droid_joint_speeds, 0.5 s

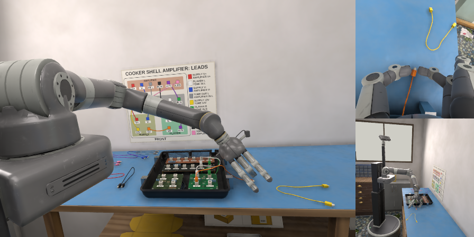R joints -32 92 -68 94 -87 -37 -75, 654 -296 39, 18 -59 -79, -89 -44 13, 14, tips 0 -20 158, 30 107 171, 0 17 160, -30 102 173. Torso joints 889. Base. Camera -128 -424 437, 85 50 -19, 49 -87 -8

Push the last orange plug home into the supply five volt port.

[0.00, -0.01, 0.00, 0.01, 0.00, 0.00, 0.00, 0.91, 0.000, 0.000, 0.000, 0.000, 0.021, -0.018, 0.000, 0.000, 0.000, 0.000, 0.021, -0.018, 0.000, 0.000, 0.000, 0.000]
